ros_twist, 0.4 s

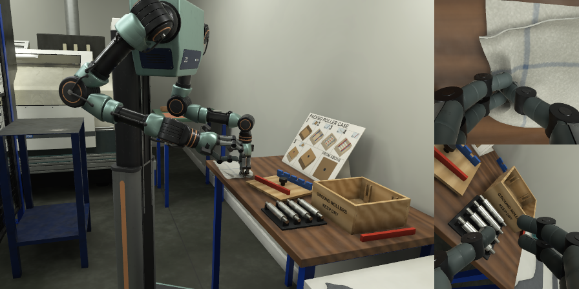R 329 -149 224, 84 41 -36, 51 -34 79, 22, tips 0 -20 145, 12 19 146, -12 19 146. L 302 261 25, -2 5 -100, -44 90 5, 0, tips 0 5 145, 12 -3 144, -12 -7 147. Base. Camera 476 -1208 525, -19 95 -24, 98 21 3

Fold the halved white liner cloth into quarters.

right_twist: {linear: {x: 0.001, y: 0.001, z: 0.000}, angular: {x: 0.00, y: 0.00, z: 0.00}}
right_gripper: {position: 0.022}
right_thumb: {thumb_x: 0.000, thumb_y: 0.000, thumb_z: 0.000}
right_index: {index_x: 0.000, index_y: 0.000, index_z: 0.000}
right_middle: {middle_x: 0.000, middle_y: 0.000, middle_z: 0.000}
left_twist: {linear: {x: 0.001, y: -0.001, z: 0.036}, angular: {x: 0.00, y: 0.00, z: 0.00}}
left_gripper: {position: 0.000}
left_thumb: {thumb_x: 0.000, thumb_y: 0.000, thumb_z: 0.000}
left_index: {index_x: 0.000, index_y: 0.000, index_z: 0.000}
left_middle: {middle_x: 0.000, middle_y: 0.000, middle_z: 0.000}
cmd_vel: {linear: {x: 0.000, y: 0.000}, angular: {z: 0.000}}
